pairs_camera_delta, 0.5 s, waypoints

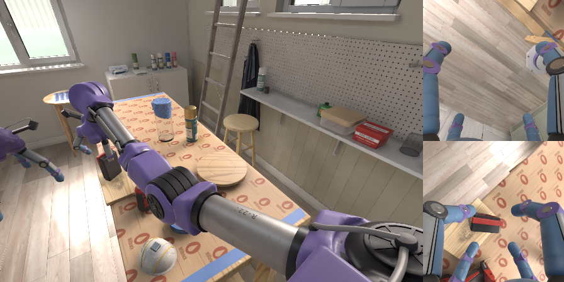R -426 19 816, -25 55 79, 81 -33 49, 95, tips 0 -58 179, 58 0 179, -1 57 178, -57 0 179. L -560 127 579, -3 86 52, 93 -17 34, 195, tips 0 110 179, 110 0 179, 0 -110 179, -110 0 179. Camera 1551, 0 -84 -54

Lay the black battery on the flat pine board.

R: position x=-9 y=+5 z=+1 rotation rx=+1.2 ry=-31.0 rz=-16.1 grip=+1 thumb thumb_x=+0 thumb_y=+0 thumb_z=+0 index index_x=+0 index_y=+0 index_z=+0 middle middle_x=-1 middle_y=+1 middle_z=+0 ring ring_x=+0 ring_y=+0 ring_z=+0 | L: position x=+0 y=+0 z=+0
